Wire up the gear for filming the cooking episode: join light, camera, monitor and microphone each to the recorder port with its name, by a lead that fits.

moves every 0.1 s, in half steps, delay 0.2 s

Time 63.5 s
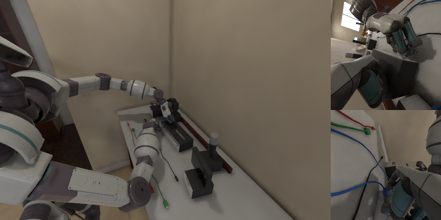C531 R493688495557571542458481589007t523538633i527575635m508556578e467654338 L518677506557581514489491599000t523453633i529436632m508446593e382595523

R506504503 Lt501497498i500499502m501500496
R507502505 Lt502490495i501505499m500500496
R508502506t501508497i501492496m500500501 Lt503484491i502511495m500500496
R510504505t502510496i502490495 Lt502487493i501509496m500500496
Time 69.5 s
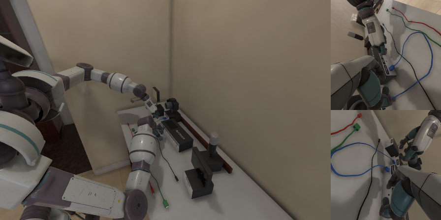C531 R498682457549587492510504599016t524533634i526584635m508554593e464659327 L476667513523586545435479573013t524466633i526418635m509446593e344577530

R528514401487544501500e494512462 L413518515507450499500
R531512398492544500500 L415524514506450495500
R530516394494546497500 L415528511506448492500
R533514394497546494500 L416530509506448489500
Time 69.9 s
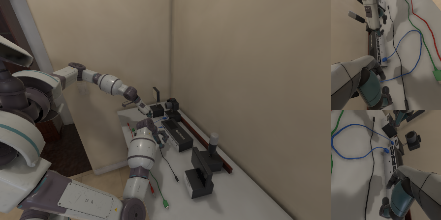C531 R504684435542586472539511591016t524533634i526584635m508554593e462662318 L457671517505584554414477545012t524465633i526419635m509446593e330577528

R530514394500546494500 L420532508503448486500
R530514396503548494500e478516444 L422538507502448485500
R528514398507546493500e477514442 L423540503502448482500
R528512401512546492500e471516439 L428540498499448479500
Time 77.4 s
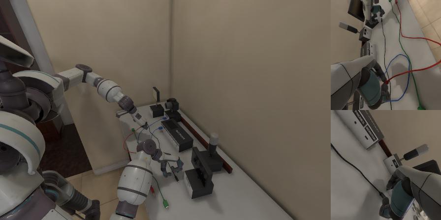C531 R515688385524590464592491538016t524533634i526584635m508554593e446671289 L461674482510586549424474560000t523456633i527429636m509444578e348580530

L594512451491546490500e575506496
L591516460492540488500e575502493
L579518476493530490500e563504491
L561518493496520493500e550504492
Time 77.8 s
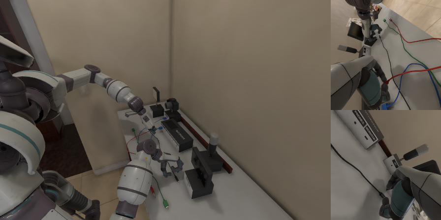C531 R515688385524590464592491538016t524533634i526584635m508554593e446671289 L482676470530588538446483583000t523456633i527429636m509444578e365581528

L539514504
L522510507
L511502506t503489495i502510495
Lt502493497i501507497
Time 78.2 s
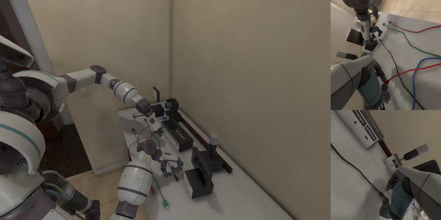C531 R515688385524590464592491538016t524533634i526584635m508554593e446671289 L492679470535587533453486587000t523456633i527429636m509444578e373582527

Lt502495497i501505497
hold
hold
L498508507
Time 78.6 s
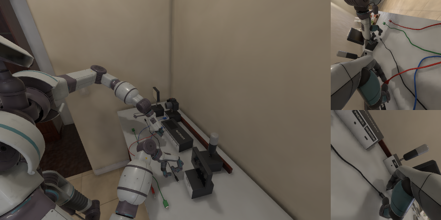C531 R515688385523590464592491538016t524533634i526584635m508554593e446671289 L492679470535587533453486587000t523457633i527429635m509444578e373582527

L495516515499500501500
L492524521497500503500
L492528524
L490530525497500503500
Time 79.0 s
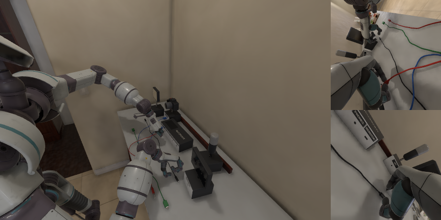C531 R515688385523590464592491538016t524533634i526584635m508554593e446671289 L491682472535588532453486587000t524457633i527429635m509444578e372582527

L492528524
L496522520499498501500
L501514513
L504506507
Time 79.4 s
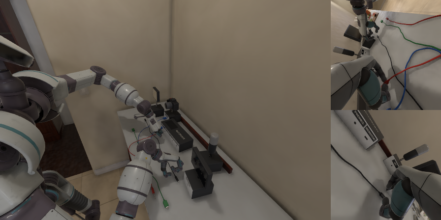C531 R515688385523590464592491538016t524533634i526584635m508554593e446671289 L490688477533589531453487587000t524457633i527429635m509444578e371584527

L506500503
L506500503
L507498505
L508500503
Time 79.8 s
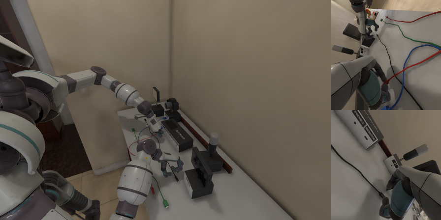C531 R515688385523590464592491538016t524533634i526584635m508554593e446671289 L491689478533589531453487587000t524457633i527429635m509444578e372584527

L508500503
L507500505
L506500503
hold
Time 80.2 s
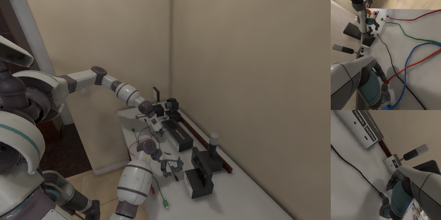C531 R515688385523590464592491538016t524533634i526584635m508554593e446671289 L492689479533589531453487587000t524457633i527429635m509444578e373584527

hold
L500500500
hold
Lt502494497m500500501
L504500502t502492496i501507496
L506500503
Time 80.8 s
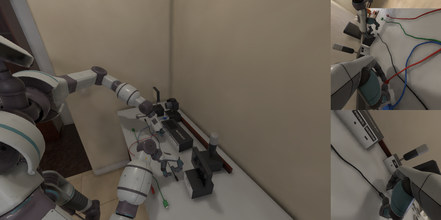C531 R515688385523590464592491538016t524533634i526584635m508554593e446671289 L493689479533589531453487587000t524457633i527429635m509444578e373584527

L511500506503500497500t501491496i501508496
L515500508503500494500
L518500508503500494500
L519500509503500494500t502488495i502510495
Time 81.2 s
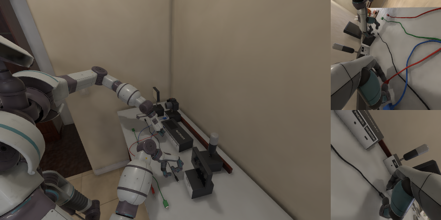C531 R515688385523590464592491538016t524533634i526584635m508554593e446671289 L495689480534588532453487587000t524457633i527429635m509444579e374585526

L518500511503500494500t502486494i502512494
L518500511t502485493i503514493e509496498
L516502512t501483491i503515491e511494498
L515504511t500481490i503517490
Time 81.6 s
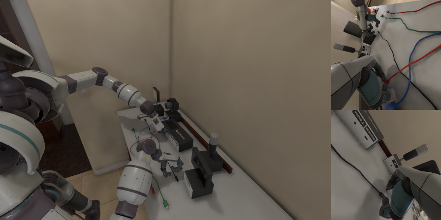C531 R515688385524590464592491538016t524533634i526584635m508554593e446671289 L498688481538586534452487587000t526457633i527429635m509444579e375585526

hold
Li503516491
hold
hold
